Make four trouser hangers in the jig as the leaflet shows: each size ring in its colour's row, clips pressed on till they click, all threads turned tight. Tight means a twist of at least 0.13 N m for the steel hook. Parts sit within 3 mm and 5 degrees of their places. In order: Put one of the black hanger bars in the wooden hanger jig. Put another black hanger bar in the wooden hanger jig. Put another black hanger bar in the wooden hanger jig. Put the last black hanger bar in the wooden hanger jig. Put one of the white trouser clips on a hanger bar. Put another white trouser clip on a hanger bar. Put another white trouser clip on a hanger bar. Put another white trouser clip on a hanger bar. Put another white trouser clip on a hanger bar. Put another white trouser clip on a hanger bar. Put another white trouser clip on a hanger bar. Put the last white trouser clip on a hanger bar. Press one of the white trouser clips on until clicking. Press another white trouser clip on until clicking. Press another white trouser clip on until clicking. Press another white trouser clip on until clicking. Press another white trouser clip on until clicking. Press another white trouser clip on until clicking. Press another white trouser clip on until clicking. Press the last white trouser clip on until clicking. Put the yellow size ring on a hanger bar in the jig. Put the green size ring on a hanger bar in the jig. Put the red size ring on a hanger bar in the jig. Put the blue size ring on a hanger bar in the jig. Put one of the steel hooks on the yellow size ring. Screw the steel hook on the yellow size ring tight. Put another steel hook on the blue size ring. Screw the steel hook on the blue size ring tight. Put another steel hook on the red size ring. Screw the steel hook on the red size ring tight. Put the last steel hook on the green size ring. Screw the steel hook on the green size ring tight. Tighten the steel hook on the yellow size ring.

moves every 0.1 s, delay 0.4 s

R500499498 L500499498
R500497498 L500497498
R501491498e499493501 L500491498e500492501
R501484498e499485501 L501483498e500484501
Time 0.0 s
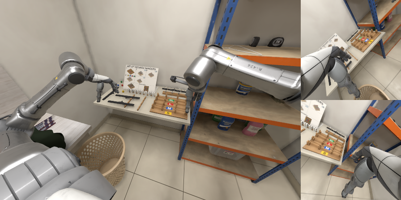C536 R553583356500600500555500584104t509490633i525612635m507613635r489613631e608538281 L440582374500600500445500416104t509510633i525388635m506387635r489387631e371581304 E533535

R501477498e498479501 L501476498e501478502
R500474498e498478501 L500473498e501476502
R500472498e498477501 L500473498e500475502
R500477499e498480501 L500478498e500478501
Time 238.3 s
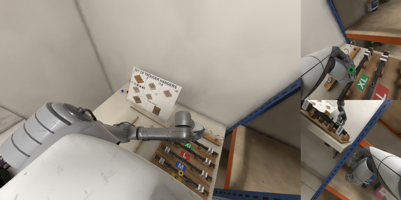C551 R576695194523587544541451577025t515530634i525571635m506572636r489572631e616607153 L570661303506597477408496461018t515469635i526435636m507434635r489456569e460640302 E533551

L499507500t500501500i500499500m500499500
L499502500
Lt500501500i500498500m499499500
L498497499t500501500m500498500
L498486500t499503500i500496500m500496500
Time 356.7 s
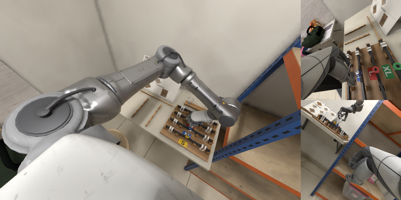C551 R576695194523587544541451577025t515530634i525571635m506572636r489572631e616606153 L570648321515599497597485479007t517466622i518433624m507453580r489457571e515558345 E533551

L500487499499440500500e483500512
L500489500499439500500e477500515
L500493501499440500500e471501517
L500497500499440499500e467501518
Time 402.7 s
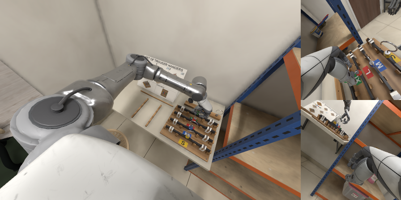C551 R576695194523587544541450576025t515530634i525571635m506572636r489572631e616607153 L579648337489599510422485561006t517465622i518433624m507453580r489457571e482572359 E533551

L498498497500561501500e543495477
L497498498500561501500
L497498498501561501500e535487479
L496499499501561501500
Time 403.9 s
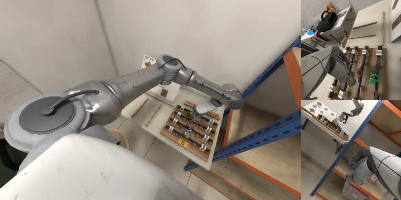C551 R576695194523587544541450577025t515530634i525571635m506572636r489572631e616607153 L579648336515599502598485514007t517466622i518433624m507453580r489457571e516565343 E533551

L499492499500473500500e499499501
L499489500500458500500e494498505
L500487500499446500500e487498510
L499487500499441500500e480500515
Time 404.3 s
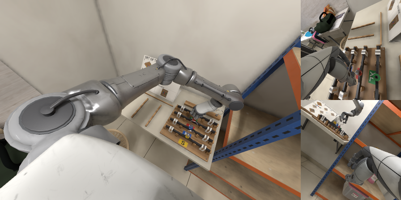C551 R576695194523587544541451577025t515530634i525571635m506572636r489572631e616607153 L579648336515599502598484515007t517466622i518433624m507453580r489457571e516565342 E533551

L499489501499440500500t500501500e472500519
L499494501499439499500e467501521
L499497500499439499500e463501521
L499498501499439499500
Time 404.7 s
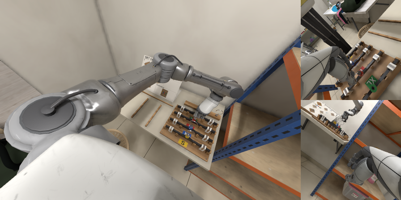C551 R576695194523587544541450577025t515530634i525571635m506572636r489572631e616607154 L579644336510599511567484572006t517465622i518434623m507453580r489457571e513564345 E533551

L499500501499440499500e461495518
L499499501500444498500
L498499500500448498500
L498499499499449498500e471513507
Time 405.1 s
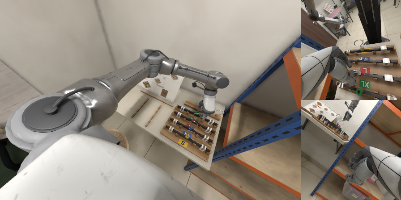C551 R576696194523587544541450577025t515530634i525571635m506572636r489572631e616607153 L579642336497599516486484598006t517466622i518434623m507453580r489457571e499564353 E533551

L498499500499449499500e471541500
L497501501500446499500
L497502501501443499500
L498507500501445498500
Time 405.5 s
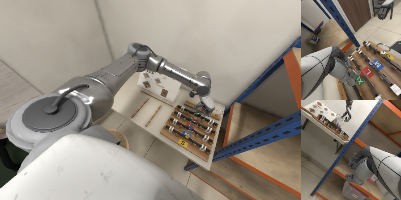C551 R576695194523587544541450577025t515530634i525571635m506572636r489572631e616607153 L579641337487599509419484557006t517466622i518434623m507453580r489457571e486560360 E533551

L499515500501456499500
L499519499501475499500
L499511499502501499500
L498503500502526500500
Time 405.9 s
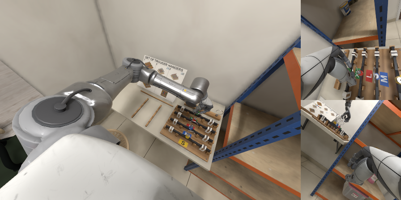C551 R576695194523587544541451577025t515530634i525571635m506572636r489572631e616607153 L579642337485599496403484481006t517466622i518434623m507453580r489457571e477576358 E533551

L498500499501546500500
L499499499500555500500
L500498499500556500500
L500498499499554500500i500499500
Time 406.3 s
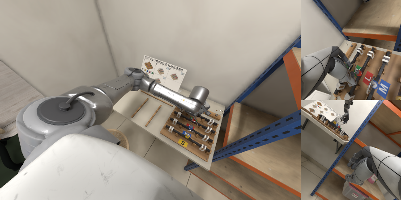C551 R576695194523587544541451577025t515530634i525571635m506572636r489572631e616607154 L579648337487599494409485461006t517466622i518434623m507453580r489457571e477587355 E533551

L500498498499553500500
L500497498499553499500t500499500
L499497497499556500500
L498498497500559500500
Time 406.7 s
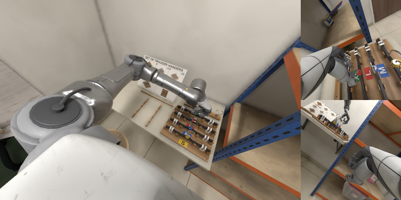C551 R576695194523587544541450577025t515530634i525571635m506572636r489572631e616607153 L579648337486599506408484535007t517466622i518433623m507453580r489457571e479573359 E533551

L498498496500561500500
L498499497500561501500i500501501e545500477
L498499497500561501500
L497498498501562501500i500501500e539493477
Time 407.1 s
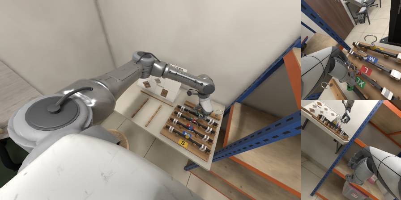C551 R576695194523587544541451577025t515530634i525571635m506572636r489572631e616607153 L579648337495599514461485591007t517466622i518432624m507453580r489457571e490568357 E533551

L497498498501561501500e534489479
L497498499501560501500
L497499500501552501500e517493488
L497499500501540501500
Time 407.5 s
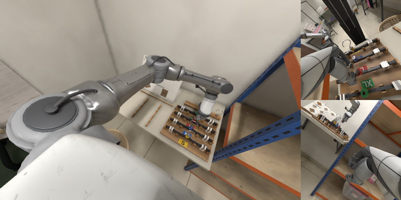C551 R576695194523587544541451577025t515530634i525571635m506572636r489572631e616607153 L579648336509599513546485587006t517465622i518433625m507453580r489457571e506568349 E533551

L498497500501515501500i500501499
L498494499501489501500
L499490499500465500500e495499504
L499487499500449500500e489497509
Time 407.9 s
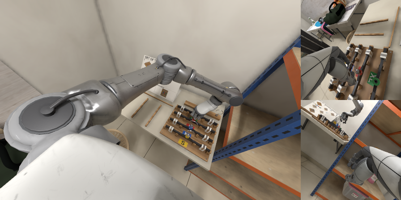C551 R576695194523587544541450577025t515530634i525571635m506572636r489572631e616607154 L579648336516599503595484527006t517465622i518433624m507453580r489457571e516565343 E533551

L499487500500441500500e480503514
L499489500499439500500e472506518
L499492500499439499500e466504521
L500496500499439499500e463502521
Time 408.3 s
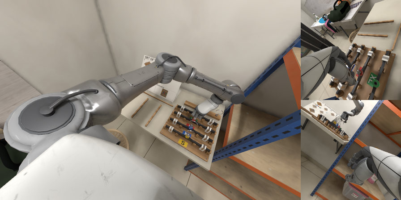C551 R576695194523587544541451577025t515530634i525571635m506572636r489572631e616607154 L579645336514599508585484550006t517465622i518434623m507453580r489457571e515563343 E533551

L500498500499440499500e460498520
L499499501499440499500i500500501
L498499501499442499500
L498499501499446498500
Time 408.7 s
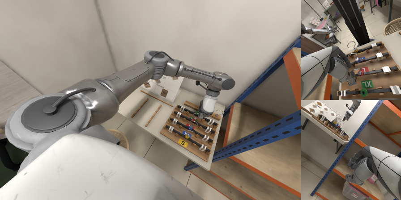C551 R576695194523587544541451577025t515530634i525571635m506572636r489572631e616607153 L579642336502599516514484598006t517465622i518434623m507453580r489457571e504564351 E533551

L498499500499449498500e473506508
L498499499500449498500e470532502
L498500499500447498500i500500499e475546496
L498502501500443499500
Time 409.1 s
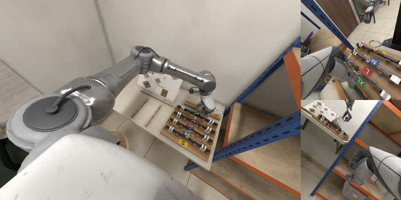C551 R576695194523587544541450577025t515530634i525571635m506572636r489572631e616607153 L579642337489599512435484574006t517465622i518433624m507453580r489457571e489562358 E533551

L498504500500443499500
L498512500501452499500
L499519499501467499500
L499514499501493499500
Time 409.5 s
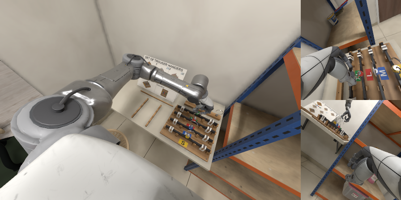C551 R576695194523587544541451577025t515530634i525571635m506572636r489572631e616607153 L579641337484599501402484508006t517465622i519433624m507453580r489457571e478572360 E533551

L499505500501519499500
L499501499501541500500
L499499499500554500500
L499498499500556500500
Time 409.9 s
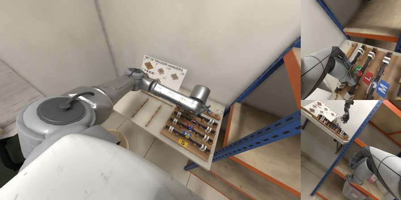C551 R576695194523587544541451577025t515530634i525571635m506572636r489572631e616607154 L579647336487599492414485452006t517465622i519433623m507453580r489457571e477587354 E533551

L500498499500554499500
L500498498500553499500t500501500
L499497498499553500500
L498498498499555501500i500500501
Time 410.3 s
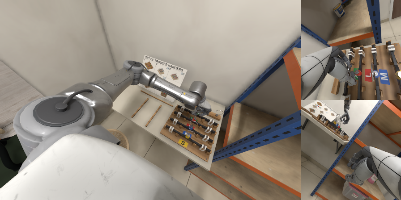C551 R576695194523587544541450577025t515530634i525571635m506572636r489572631e616607153 L579648337485599502402484511006t517465622i518433623m507453580r489457571e477579357 E533551

L499498497499558500500
L499498497499560500500
L498498497500561501500i499501500e543499478
L497498497501561501500
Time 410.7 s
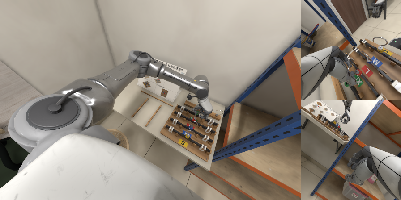C551 R576695194523587544541450577025t515530634i525571635m506572636r489572631e616607153 L579648337491599513438484577007t517466622i518433623m507453580r489457571e486568358 E533551

L497498497501562501500e541496476
L497499498500562501500i500501499e535489478
L497498499501561501500
L497498499501555501500i500500499
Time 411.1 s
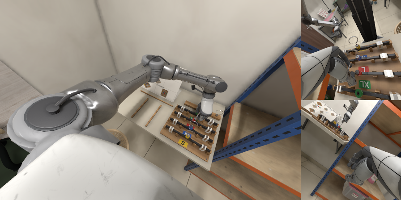C551 R576695194523587544541451577025t515530634i525571635m506572636r489572631e616606153 L579648336504599515519484597007t517466622i518433624m507453580r489457571e501569351 E533551

L498498499501543501500e513493491
L498499500501529501500
L498499500501514501500t500499500
hold
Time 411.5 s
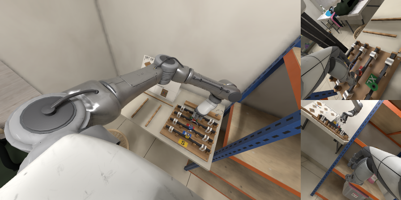C551 R576695194523587544541451577025t515530634i525571635m506572636r489572631e616607153 L579648336515599507587484546007t517466622i518433624m507453580r489457571e514566344 E533551

hold
L499496499500487499500
L499492499500473499500t500500499i500501500
L498489499500458500500e492499506
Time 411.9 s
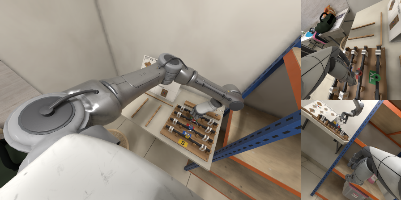C551 R576695194523587544541451577025t515530634i525571635m506572636r489572631e616607153 L579648336515599502598485513007t517465622i518433624m507453580r489457571e517564342 E533551

L499487499499447500500t500501500e488499510
L500487500499441500500e479498515
L499489500499439500500e473499519
L499493501499439499500e465499522
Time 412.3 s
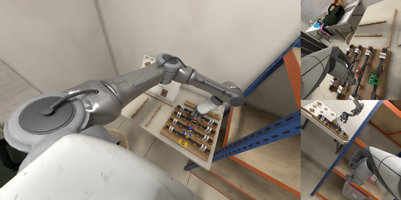C551 R576695194523587544541450577025t515530634i525571635m506572636r489572631e616607154 L579646336515599506591484538006t517465622i518433624m507453580r489457571e516564343 E533551

L499497501499440499500e464499521
L499499501499440499500
L499499501500440499500e462491518
L499499501499444499500
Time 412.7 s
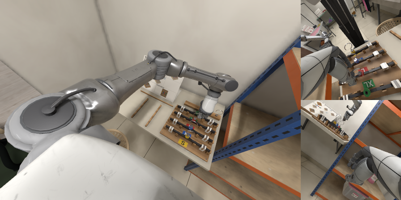C551 R576695194523587544541450577025t515530634i525571635m506572636r489572631e616607153 L579642336504599515529484594006t517466622i518433624m507453580r489457571e507563349 E533551

L499499500499449498500
L498500500500451498500e472506508
L498499499500451498500e469540502
L498500499500449498500e473561494
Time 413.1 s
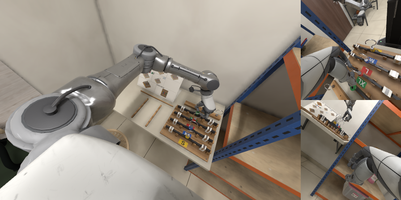C551 R576695194523587544541450577025t515530634i525571635m506572636r489572631e616607153 L579642337491599514446483583007t517466622i518433624m507453580r489457571e492561357 E533551

L497502501500445499500
L497505501500444499500
L498513500501453499500
L499519499502469499500
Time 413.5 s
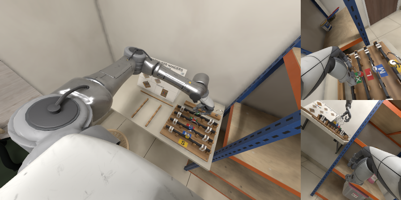C551 R576695194523587544541451577025t515530634i525571635m506572636r489572631e616607153 L579641337485599504404484525007t517466622i518433624m507453580r489457571e480565361 E533551

L499514499502496500500
L499505500501522500500
L499500499500543500500
L498499499500554500500
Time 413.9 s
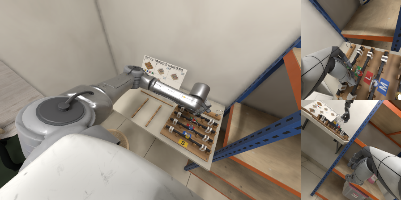C551 R576695194523587544541451577025t515530634i525571635m506572636r489572631e616607153 L579645337487599492412485455007t517466622i518433624m507453580r489457571e477585356 E533551

L499498499500556499500
L500498499500554499500
L500498498500553500500
L499497498499553500500
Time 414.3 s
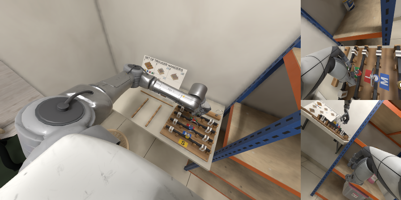C551 R576695194523587544541450577025t515530634i525571635m506572636r489572631e616607153 L579649336484599499402484492007t517466622i518433624m507453580r489457571e476583356 E533551

L499497498499555500500t500499500i500499500
L498498497499558500500
L498498497500561500500
L498498497500561501500i500501500e545501477
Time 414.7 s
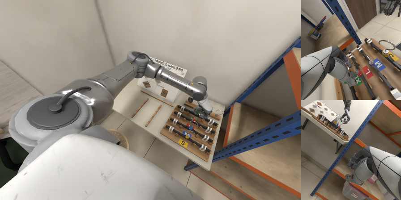C551 R576695194523587544541450576025t515530634i525571635m506572636r489572631e616607153 L579648337489599511425484564007t517466622i518433624m507453580r489457571e483569359 E533551

L498498497500561501500
L497498497500562501500e539493477
L497499498501562501500e535487479
L497498500501562501500i500502499
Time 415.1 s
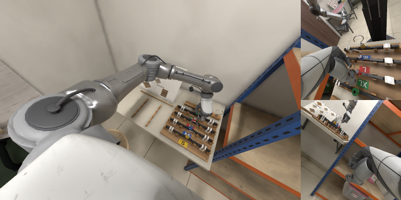C551 R576695194523587544541451577025t515530634i525571635m506572636r489572631e616607153 L579648337501599516499484599007t517465622i518432624m507453580r489457571e497570353 E533551

L497498500501554501500e519492487
L497499499501543501500
L497498500501528501500
L497499500501513501500i501503498
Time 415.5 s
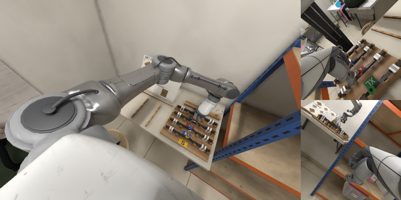C551 R576695194523587544541451577025t515530634i525571635m506572636r489572631e616607153 L579648336513599509576484562007t517465622i518432624m507453580r489457571e512567345 E533551

L498499500
Lt500501500i501504498
hold
L498497499500495499500
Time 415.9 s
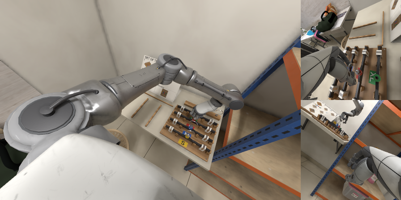C551 R576695194523587544541450577025t515530634i525571635m506572636r489572631e616607154 L579648336515599502598485515007t517465622i518431624m507453580r489457571e516564342 E533551

L498494499500483499500t500500501
L499491499500467500500i501504499e496499503
L500488499500452500500e492498507
L500486500499443500500e483498513
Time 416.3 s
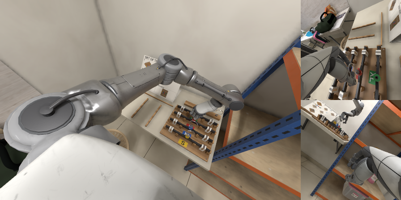C551 R576695194523587544541451577025t515530634i525571635m506572636r489572631e616607153 L579648336515599502598485515007t517466622i518432624m507453580r489457571e517564342 E533551

L499488500499440500500i499499500e476499517
L499491501499440500500t500500499i499497501e469498520
L499495500499440499500e466500521
L499498500499439499500e461498521
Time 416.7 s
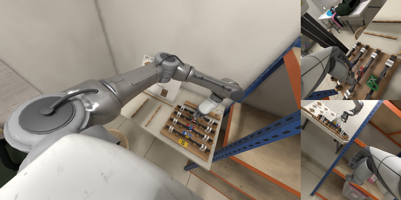C551 R576695194523587544541450577025t515530634i525571635m506572636r489572631e616607153 L579644336512599511575484564005t517466623i519436623m507453580r489457571e514564345 E533551

L499499501499439499500
L499499501499442499500
L499499501499447498500e470488513
L499499500500450498500e474492510
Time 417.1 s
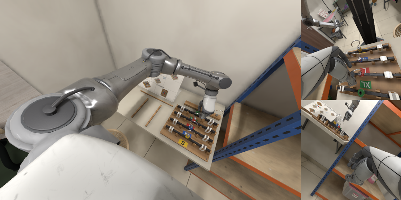C551 R576695194523587544541451577025t515530634i525571635m506572636r489572631e616607153 L579642336499599516497484599006t517466622i518433624m507453580r489457571e502563352 E533551

L498499499500451499500e472522505
L498499499499451499500e471556497
L497501501500447498500e476561491
L497503502501443499500
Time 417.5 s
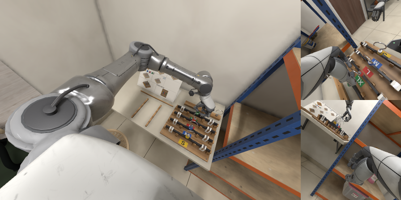C551 R576695194523587544541451577025t515530634i525571635m506572636r489572631e616607153 L579642337488599510425484565007t517466622i518433624m507453580r489457571e488559359 E533551

L498509501501447499500
L499518499501459499500
L499517499
L499509499501506500500
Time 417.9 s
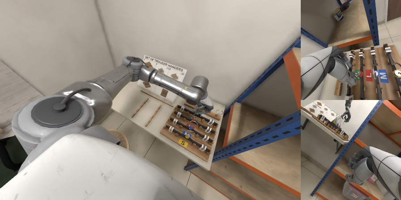C551 R576695194523587544541451577025t515530634i525571635m506572636r489572631e616607153 L579642337484599499401484496007t517466622i518433624m507453580r489457571e477575359 E533551

L499502500501528500500
L499499500501543499500
L499498499500543499500e502468512
L499498499500535499500
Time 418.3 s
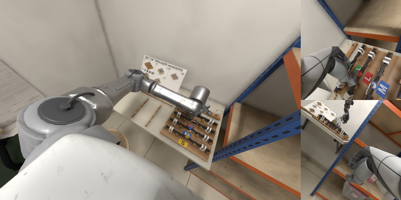C551 R576695194523587544541451577025t515530634i525571635m506572636r489572631e616607154 L579648337487599492413485453007t517466622i518433624m507453580r489457571e477589354 E533551

L500498499500523499500
Li501503499
L499498499499503500500t500500501i501504499
hold
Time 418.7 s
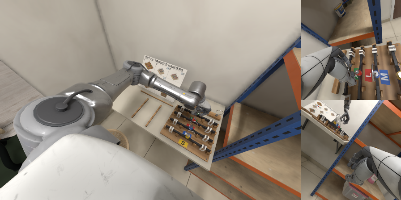C551 R576695194523587544541450577025t515530634i525571635m506572636r489572631e616607153 L579648337485599501401485505008t517465622i518431624m507453580r489457571e477580357 E533551

Li501505498
hold
hold
Li501506497
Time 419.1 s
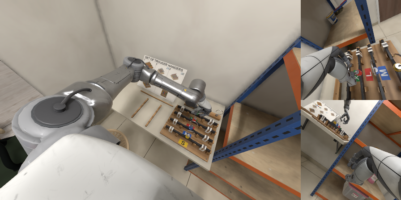C551 R576695194523587544541450577025t515530634i525571635m506572636r489572631e616607153 L579648337486599503403486518008t517465622i518431625m507453580r489457571e477576359 E533551

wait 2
L498499499500488500500i501506497
L498499499500475500500
L497497500500469500500
L498494500500469500500t500500499
L498489500500475500500i500501500
L498483500500483500500i500498502
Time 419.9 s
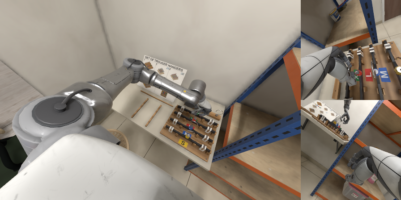C551 R576695194523587544541451577025t515530634i525571635m506572636r489572631e616607153 L579648337485599501401485505006t517466623i518434623m507453580r489457571e477577358 E533551

L498480500500491500500i499497502
L499480499i499497501
L498488500
L498495500i500499500
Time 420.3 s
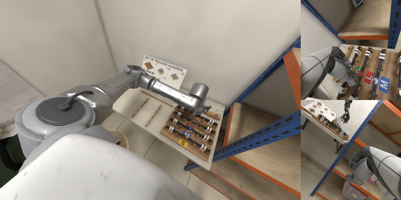C551 R576695194523587544541451577025t515530634i525571635m506572636r489572631e616607153 L579645337486599495407485467005t517465622i519437622m507453580r489457571e476584356 E533551

hold
hold
L502493501500499499500
L505488502500498499500e506491502
